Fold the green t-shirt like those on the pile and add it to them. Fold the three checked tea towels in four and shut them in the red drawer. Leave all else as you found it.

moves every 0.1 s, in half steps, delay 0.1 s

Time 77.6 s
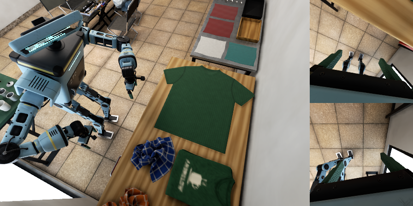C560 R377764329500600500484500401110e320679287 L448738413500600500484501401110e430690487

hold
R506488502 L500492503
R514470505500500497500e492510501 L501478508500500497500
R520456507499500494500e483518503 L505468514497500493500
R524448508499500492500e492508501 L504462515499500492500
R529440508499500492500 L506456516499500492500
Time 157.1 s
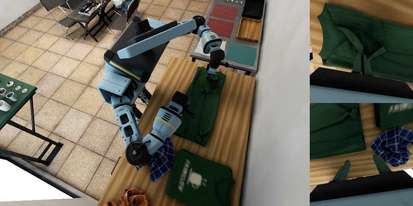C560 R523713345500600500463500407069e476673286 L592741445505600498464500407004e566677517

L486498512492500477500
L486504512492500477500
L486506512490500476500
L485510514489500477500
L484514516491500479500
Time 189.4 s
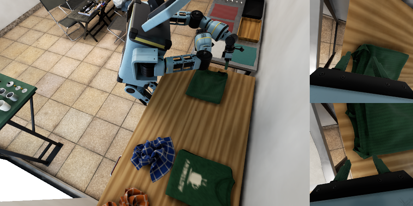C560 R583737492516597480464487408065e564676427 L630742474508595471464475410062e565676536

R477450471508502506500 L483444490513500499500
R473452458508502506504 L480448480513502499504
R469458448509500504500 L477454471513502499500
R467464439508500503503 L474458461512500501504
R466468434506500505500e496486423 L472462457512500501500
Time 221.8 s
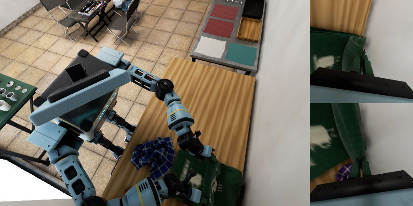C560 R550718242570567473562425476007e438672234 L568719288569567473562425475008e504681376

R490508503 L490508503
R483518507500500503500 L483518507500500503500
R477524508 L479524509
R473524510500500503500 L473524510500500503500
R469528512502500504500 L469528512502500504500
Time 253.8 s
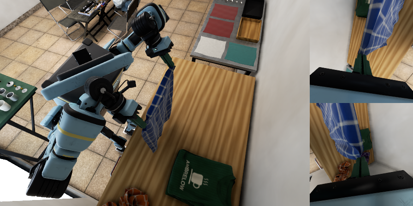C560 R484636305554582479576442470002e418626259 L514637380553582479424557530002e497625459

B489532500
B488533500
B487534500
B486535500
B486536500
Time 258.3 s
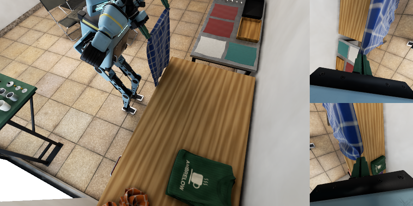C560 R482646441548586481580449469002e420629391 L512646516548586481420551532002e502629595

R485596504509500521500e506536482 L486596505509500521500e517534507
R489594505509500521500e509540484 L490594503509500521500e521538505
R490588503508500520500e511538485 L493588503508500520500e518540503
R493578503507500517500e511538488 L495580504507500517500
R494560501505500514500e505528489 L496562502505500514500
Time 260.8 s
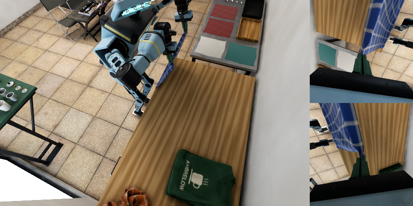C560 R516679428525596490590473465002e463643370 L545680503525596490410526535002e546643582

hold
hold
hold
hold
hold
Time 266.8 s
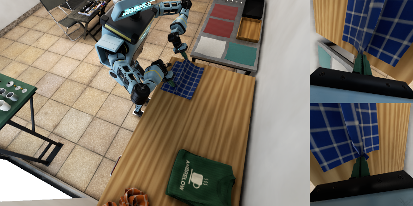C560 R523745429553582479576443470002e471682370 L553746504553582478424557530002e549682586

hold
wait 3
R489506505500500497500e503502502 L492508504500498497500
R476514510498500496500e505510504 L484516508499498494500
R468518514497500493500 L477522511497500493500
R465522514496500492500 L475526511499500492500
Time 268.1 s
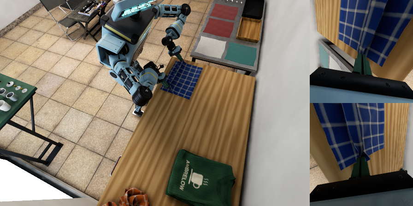C560 R511754435560576476571435472002e472693373 L544756508560576476429565528002e548692585

R480524508498500496500 L483522507500500497500
R489514505 L492512504
L499504502
R498502499
hold
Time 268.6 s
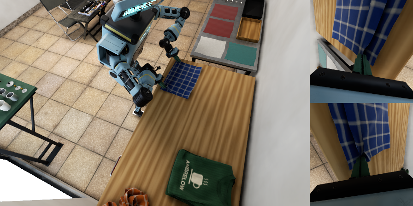C560 R507759436562574476569433473002e472699375 L540760510562575475431567528002e547696584

R501500498500500500526 L500500500500500500526
R508494496503500507500 L507496497503500507500
R511490495505500514500e503470490 L511490495503500512500
R510492497503500510500 L507494497503500510500
hold
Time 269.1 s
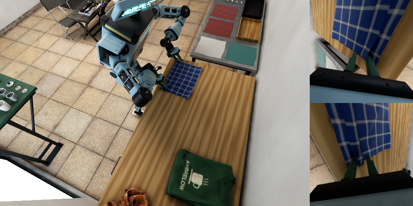C560 R508758436558578477572437471028e471696374 L541759509558578477428563529028e547694585

hold
hold
hold
R489500505503500507500 L489500505503500507500
R476502510505500511500 L477502511505500511500
R470502511505500514500 L473502513505500514500
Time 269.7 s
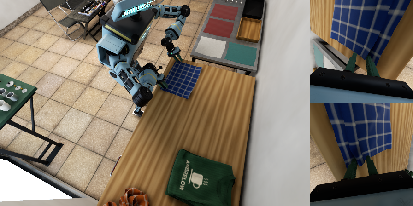C560 R508758436556580478575440471028e472695374 L541759510556580478426560530028e547693586

R470502511507500517500 L472502512507500515500
R473502510509500519500 L473502510507500517500
R476502510508500520500 L473502510508500520500e503486500
R479502509506500522500 L477502508508498520500e504484498
R483500507508500523503 L479502505508500520503
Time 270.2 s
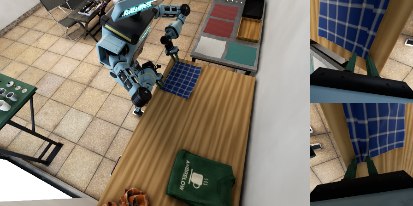C560 R500758439542589484583455467028e470694373 L533760513543589483418546533028e548691586

R488492503510500524500 L485500504509500521500
R494478501510500524505 L490490503508500523500
R504446498510500524500 L495460496508500523500
R511420495508502523500e502432487 L500432490508500523500
R514426495507510517500e503440492 L502426484508496520500
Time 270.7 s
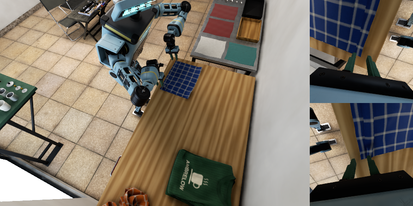C560 R497752440521597492591478464033e470686370 L529756513524597491410525535031e549685587

R514446495506518512500 L504432481506490516503
R514458495504524508500 L509444477503482512500
R515464493504528505500 L515452476501476508500
R516466494505528504500 L517454473500476507500e509470477
R516468494504528505500 L518456471501476506500
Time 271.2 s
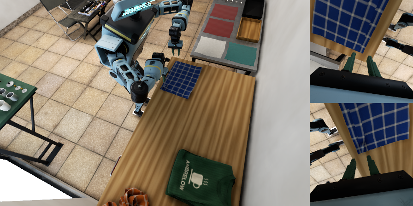C560 R501737438509599495585490448033e470676369 L532738508511599497404511524034e551675582

R516472494502526504500 L518460468501474506500
R516476494503526502500 L522466466501476506500
R516480494503526502500 L523470465501476506500
R516482494502524504500 L524474463499478504500
R512486497502522504500 L526478464499480504500
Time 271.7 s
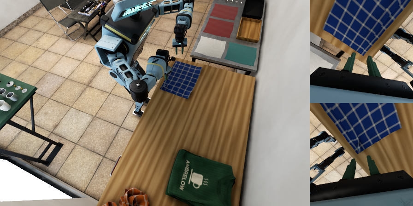C560 R506729437505600497569495427033e470672369 L537728499506600499400506501034e554669574

R512488497503522502500 L526482464499480504500
R512492497503520502500e500490500 L525488466499482504500
R512496497502518504500 L521492468499484504500
R511496498502516504500 L519496470500484503500
R510498497502512501500 L519498474500488503500
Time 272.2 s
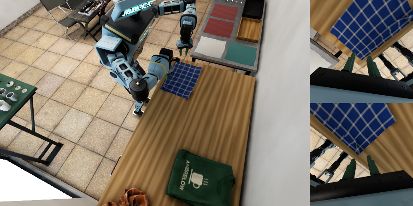C560 R509726436501600499553499415033e471670369 L544724489501600500402501483034e555668566

R504500498502506501500 L511498485499494502500
R503500500
hold
R500500500
R498504499500500500493 L504500498
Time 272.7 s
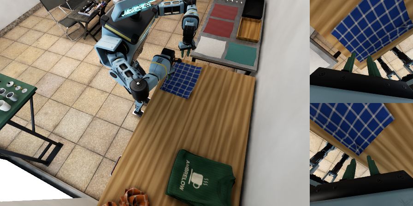C560 R511726436500600500548500412033e471671370 L546723486500600500403500477034e555668563

R501522496500502500500 L521500495499506504500
R504542495500506500488 L542498493500512510500
R506558495500508500500 L559496491501516513500e501500488
R506566495500506500486 L567494486499518514500e501498481
R504574495500508500500 L575494485498520516500
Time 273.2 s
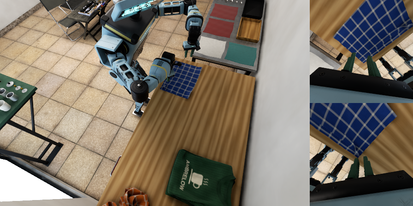C560 R511734435499600500545500410014e471675369 L555723484494600500401494485034e555668561

R504576495500508497500 L578494485498522516500
R501574498e498534503 L575494485498522513500
R498570499500502500500e500532507 L571494487498520513500
R497562500e498530506 L563494488499518512500
R499548502e499524504 L549496491499514509500
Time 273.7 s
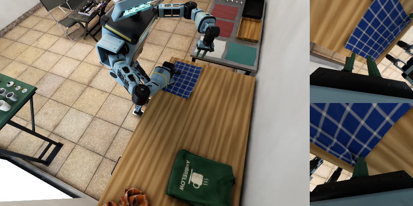C560 R512755434500600500540500408000e471686371 L576721480478598502403478504034e555670550

R499526502e499512502 L526498494499508504500
R500508500 L508500499
hold
hold
R493500507
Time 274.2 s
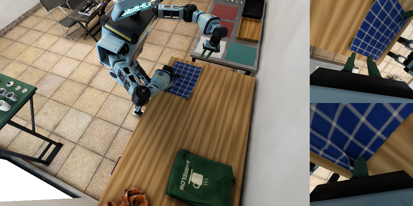C560 R512762434500600500540500408000e471689371 L582721479474596503404474511034e554669542

R486500517
R481500523
R481500526
R487502528
R495502531
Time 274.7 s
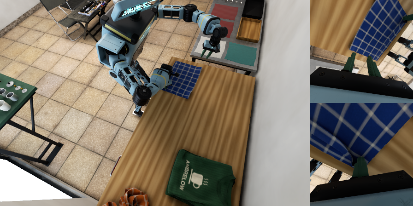C560 R508762438500600500540500408000e472690373 L582721479474597503404474511034e554669542

R500500534
R506498536
R509500539
R512500538
R513500537e530502527
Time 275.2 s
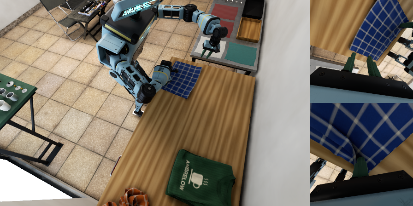C560 R509762448500600500540500408000e479693379 L582721479474597503404474511034e554669542

R513500537e529500528
R514500535e525504528
R517500532e523504526
R515500528
R516498526
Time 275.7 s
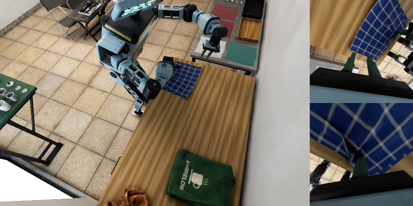C560 R512762458500600500540500408000e486694387 L582721479474597503404474511034e554669542

R514500522
R512500518
R506500512
hold
hold
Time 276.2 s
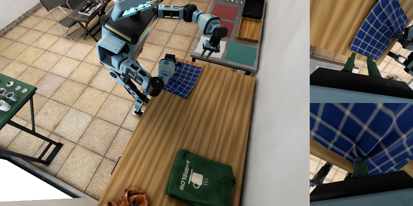C560 R516762463500600500540500408000e490695392 L582721479474597503404474511034e554669542

hold
R498474496500500500510 L496500502500500500497
R495450494500502500511 L492502504500502500495
R492458494500508500500 L489502505500502497500
R489480495500514500500 L488502506500502497497
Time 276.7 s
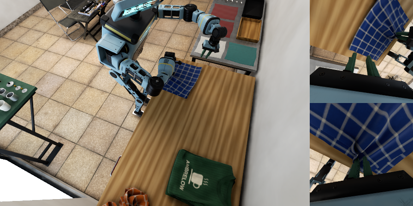C560 R515755462500600500538500408011e490692391 L581721480475597503404474512029e554670543

R489494492500522500500 L485502507
R490498493500528500504 L485502507500502500496
R490500493500530500500e494500491 L485502507500502497500
R487500493500532500500 L484502506500502497496
R486500492500534500500 L483502507500502497500
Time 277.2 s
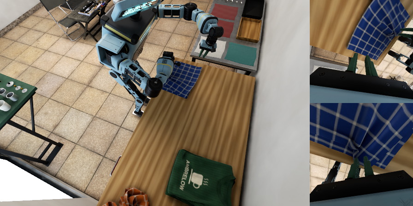C560 R512754460500600500515500401015e488692388 L577722481477597503404477513018e555670548

R487500493500534500504 L483502507500502497497
R487500493500536500500 L483502507
R486500492500536500500 L483502507500504500496
R487502493500534500500 L481504506500504497500
R489502495500534500505 L481504506500502497500
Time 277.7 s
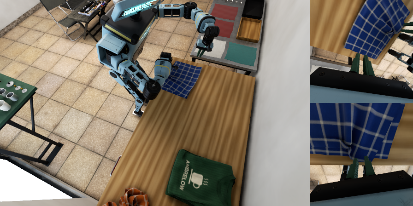C560 R508754458500600500481500402019e485694385 L572722483479598503404479516011e556671553

R486500495500536500500 L483502507500502497500e501494513
R486500495500534500500 L484502508500502497496e499492514
R489500495500532500500 L484502508501502498500
R491502499500528500503 L485504507500502500495
R491502499500526500500 L486504505500502500500
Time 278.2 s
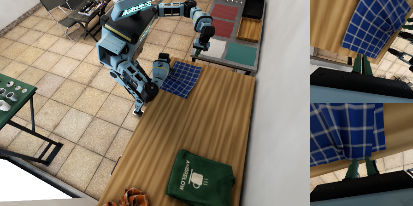C560 R505754457500600500451500413027e482697384 L567723485482598504403481518000e555670557

R491500499500524500500 L486502505500502497500
R492500497500522500500e500500497 L489500505
R494502498500518500500 L492500504500502500500
R497500500500510500500
hold
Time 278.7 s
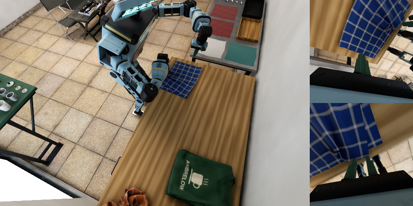C560 R503754457500600500434500425027e481698383 L564723487483598503404482520000e556671559

hold
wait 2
R498512499
R496524499
R496530499
R494532501
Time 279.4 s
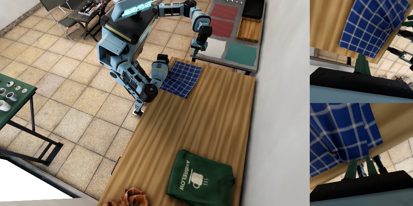C560 R502757457500600500434500425027e480700383 L564723487483598504404482520000e556671559

R494532501
R497526500
R498514499
R498508499500500500497
L500502500
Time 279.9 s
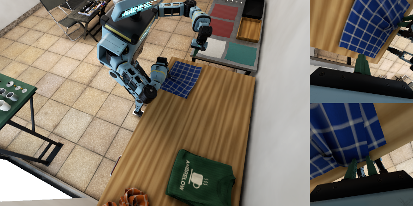C560 R502763457501600500434501425027e479703383 L564723487483598504404482520000e556671559

R498508499499500502490
L500500500
R497508498499500502509
hold
hold
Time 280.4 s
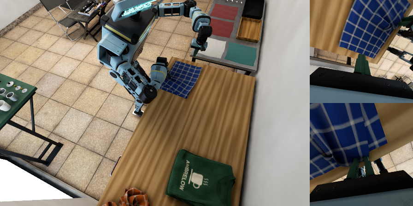C560 R502763457501600500434501425025e479704383 L564723487483598504404482520000e556671560

hold
R498508499500500503497
hold
R498508499499500502497
hold
R498508499499500502495
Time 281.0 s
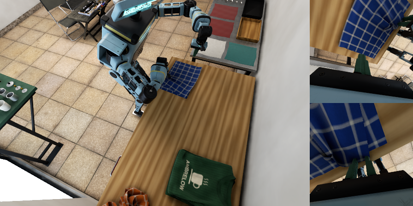C560 R502763457501600501434501425023e479704383 L564723487483598504404482520000e556671560

hold
hold
hold
R497508498499502502496
hold
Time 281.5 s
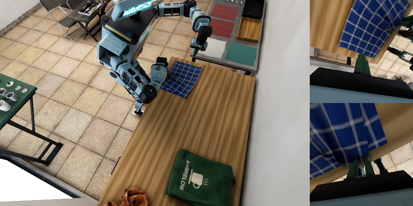C560 R502763457501600500434501425018e479704383 L564723487483598504404482520000e556671560

R497508498500500503496
hold
R497508498498500503497
hold
R498508496499500502497
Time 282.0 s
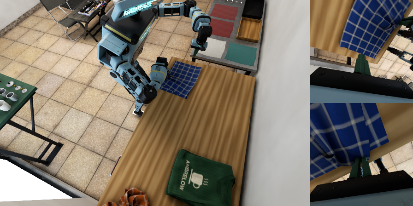C560 R502763457501600501434501425008e479704383 L564723487483598504404482520000e556671560

hold
hold
hold
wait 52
R496502495500498500500
R497496490502494501500
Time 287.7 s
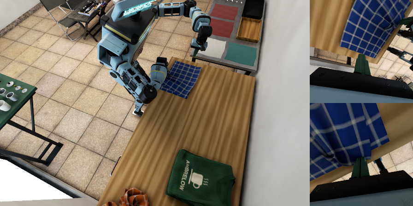C560 R502763457501600500434501425001e479704383 L564723487483598503404482520000e556671560

R497490488503492500500
R497486488504492498500
R497486488504490498500
R498488486504488498500
R499490484505488496500
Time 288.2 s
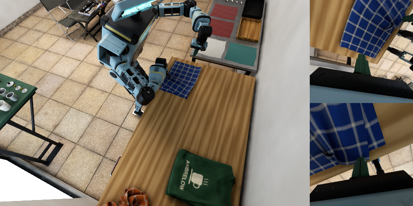C560 R501760454502600504441504420000e475701379 L564723487483598503404482520000e556671560

R499494484506488495500
R497498483505488496500
R498500482505488496500e476486478
R500502483507490497500e474486478
R500504483507490497500
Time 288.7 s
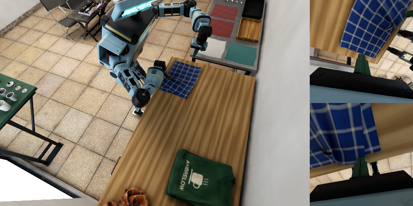C560 R500759449506599509450511414000e469698373 L564723487483598503404482520000e556671560

R500506483507490497500
R501506486505492496500
R502506487504492498500
R503506490504494498500
R502504494
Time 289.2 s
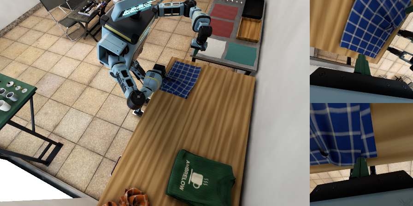C560 R501760445507599515458517411000e462697369 L564723487483598504404482520000e555670560

R500502497500498500500
hold
hold
R499492504497504500508
R498486506493508503517
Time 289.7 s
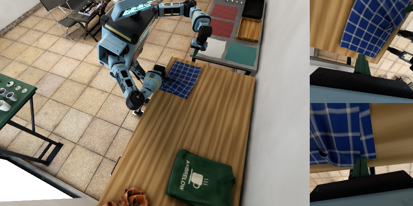C560 R501760444507599515459517410001e461697368 L564723487483598504404482520000e555670560

R500484510492510504500
R501486513491510506509
R500490517491512506500
R502496521491514506507
R501502526491514506500
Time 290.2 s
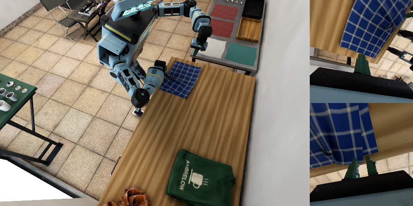C560 R500757448504600507449508414032e468696372 L564723487483598504404482520000e555670560

R502506528492512504505
R503508527492510504500
R502508524495508504500
hold
R500502503500502500500
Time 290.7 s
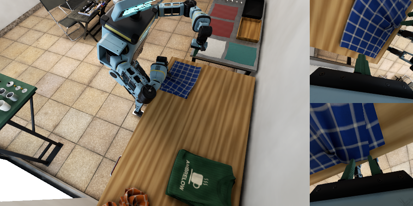C560 R501758455500600500441500419038e478700381 L564723487483598504404482520000e555670560

hold
hold
R500510500e503498502
R500520500
R500524500
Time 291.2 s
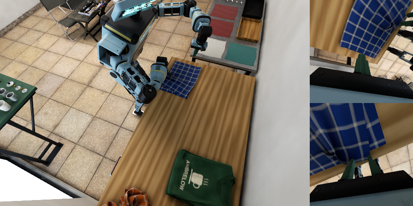C560 R501760455500600500440500420038e478700381 L564723487483598504404482520000e556671560

R500522500
R500514500
hold
R500508500499500502500
hold
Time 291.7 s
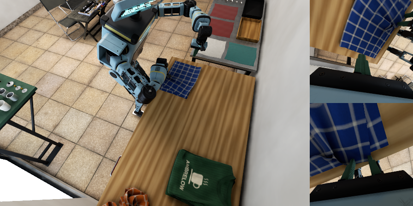C560 R501763455501600500440501420038e478702382 L564723487483598504404482520000e556671560

R498508499499500502494
hold
hold
hold
R498508499499500502494
hold
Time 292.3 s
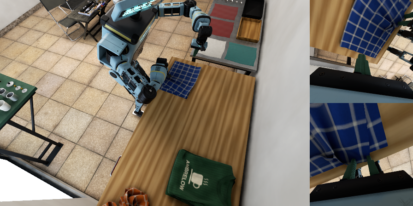C560 R501763455501600500441501420032e478702382 L564723487483598504404482520000e556671560

R497508498499500502494
hold
R498508496500500503494
hold
R498508496499500502494
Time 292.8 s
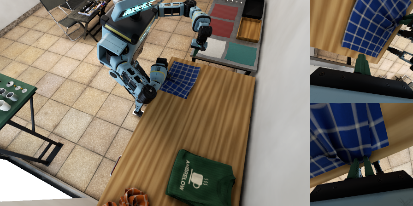C560 R501763455501600501441501419016e478702382 L564723487483598504404482520000e556671560

hold
R497508498499502502497
hold
R498508499499500502500
hold
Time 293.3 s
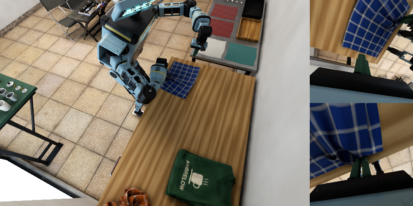C560 R501763455501600501440501420007e478702382 L564723487483598504404482520000e556671560

hold
hold
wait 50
R499498494502498501500
R499488492503494500500
R498480489505492496495
